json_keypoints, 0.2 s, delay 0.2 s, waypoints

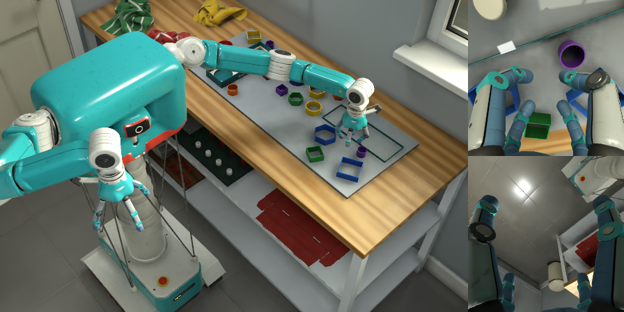R 431 -241 387, 0 0 -100, 0 100 0, 126, tips 0 -73 123, 72 0 123, 0 72 123, -72 0 123. L 493 604 75, 0 0 -100, 91 41 0, 45, tips 0 29 123, 29 0 123, 0 -29 123, -29 0 123. Base. Camera 1209 -561 1459, -50 44 -75, 67 74 -2
{"right": {"points": [430.9, -241.4, 507.1, 431.3, -314.3, 386.9, 431.2, -168.2, 387.2], "thumb": [0.0, -72.6, 123.2], "index": [72.4, 0.0, 123.3], "middle": [0.0, 72.4, 123.3], "ring": [-72.4, 0.0, 123.3]}, "left": {"points": [493.9, 603.8, 195.0, 522.9, 617.6, 74.9, 464.0, 591.0, 75.0], "thumb": [0.0, 29.2, 123.2], "index": [28.9, 0.0, 123.1], "middle": [0.0, -28.9, 123.1], "ring": [-28.9, 0.0, 123.1]}, "base": [0.0, 0.0, 0.000]}

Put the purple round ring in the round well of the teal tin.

{"right": {"points": [431.2, -241.3, 507.1, 431.0, -314.3, 387.1, 431.1, -168.2, 387.1], "thumb": [0.0, -72.5, 123.2]}, "left": {"points": [501.3, 613.7, 195.8, 530.4, 627.9, 75.8, 471.6, 600.9, 75.8], "index": [29.1, 0.0, 123.4], "middle": [0.0, -29.1, 123.4], "ring": [-29.1, 0.0, 123.4]}, "base": [0.0, 0.0, -0.001]}
